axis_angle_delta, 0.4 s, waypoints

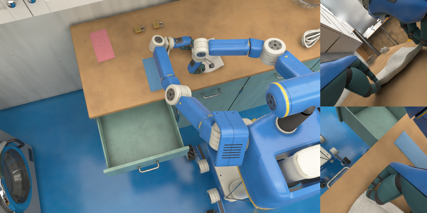R 512 126 877, -1 -57 -82, 1 82 -57, 0, tips 15 38 123, 17 53 124, 7 45 63. L 664 124 876, -1 -58 -82, 0 82 -58, 0, tips 15 -38 124, 17 -54 125, 7 -45 63. Base. Camera -118 545 2302, 33 -10 -94, -29 -96 0

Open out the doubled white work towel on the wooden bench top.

right position: 0.0 -0.1 0.0; rotation: 0.70 -0.72 -0.01 0.2; thumb: 0.1 0.4 -0.1; index: 0.1 -0.5 -0.2; middle: 0.0 0.0 0.1
left position: 0.0 -0.1 0.1; rotation: 1.00 0.04 -0.06 0.3; thumb: 0.1 -0.7 -0.2; index: 0.1 0.6 -0.2; middle: 0.0 0.0 0.0
base: 0.0 0.0 0.0
